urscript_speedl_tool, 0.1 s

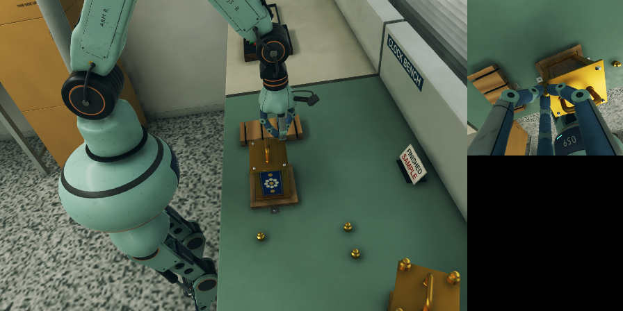R 23 601 733, -1 100 -1, -80 -1 -60, 6, tips 0 -10 146, 11 6 145, -9 5 146. Base. Camera 755, -11 66 74, 99 17 0

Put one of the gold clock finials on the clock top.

speedl(in_tool([-0.001, 0.007, 0.001, 0.03, 0.03, 1.63]), a=5)
rq_move(255)
set_thumb([0.000, 0.000, 0.000])
set_index([0.000, 0.000, 0.000])
set_middle([0.000, 0.000, 0.000])
set_base([0.000, 0.000, 0.00])
